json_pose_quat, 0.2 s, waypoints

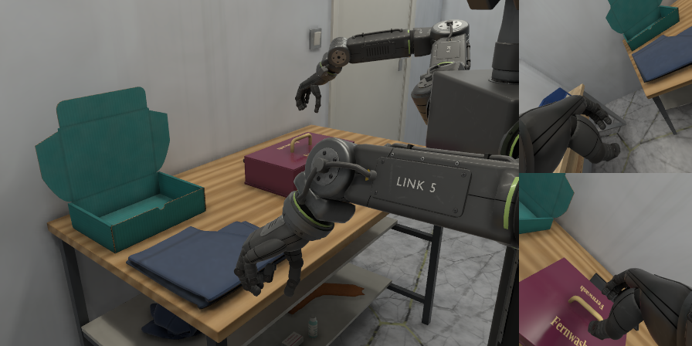R 284 -658 1045, 1 0 -100, 73 -69 1, 44, tips 13 11 104, 18 68 105, 3 68 105, -10 69 102, -23 70 92. L 471 219 1011, -3 1 -100, -94 34 3, 30, tips 12 -18 104, 19 -60 106, 5 -60 105, -8 -34 55, -18 -33 50. Base. Camera 507 728 1376, -4 -93 -36, -100 6 -3
{"right": {"position": [0.284, -0.658, 1.045], "rotation": [0.002, 0.918, 0.396, 0.002], "gripper": 0.044, "thumb": [0.013, 0.011, 0.104], "index": [0.018, 0.068, 0.105], "middle": [0.003, 0.068, 0.105], "ring": [-0.010, 0.069, 0.102], "little": [-0.023, 0.070, 0.092]}, "left": {"position": [0.471, 0.219, 1.011], "rotation": [0.010, 0.574, -0.819, -0.013], "gripper": 0.030, "thumb": [0.012, -0.018, 0.104], "index": [0.019, -0.060, 0.106], "middle": [0.005, -0.060, 0.105], "ring": [-0.008, -0.034, 0.055], "little": [-0.018, -0.033, 0.050]}, "base": [0.000, 0.000, 0.000]}

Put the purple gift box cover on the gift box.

{"done": true}
